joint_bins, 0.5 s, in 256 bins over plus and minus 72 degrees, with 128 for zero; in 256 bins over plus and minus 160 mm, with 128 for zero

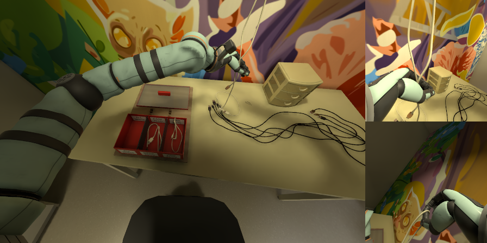R joints 93 69 -26 90 127 -74 28, 558 -155 531, 23 56 -80, 61 56 56, 0, tips 12 37 91, 16 42 92, 5 38 52. L joints 92 28 -60 87 79 -43 91, 543 -189 280, -26 -78 -57, -94 34 -5, 0, tips 18 -38 103, 18 -50 107, 4 -43 102. Torso joints 171. Base. Head 2 44. Camera 188 1 533, 55 2 -84, 3 -100 -1

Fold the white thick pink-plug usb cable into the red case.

118 130 130 135 127 135 128 0 128 128 128 128 128 128 128 128 128 127 139 129 136 135 124 124 0 128 128 128 128 128 128 128 128 128 128 128 128 128 128 128
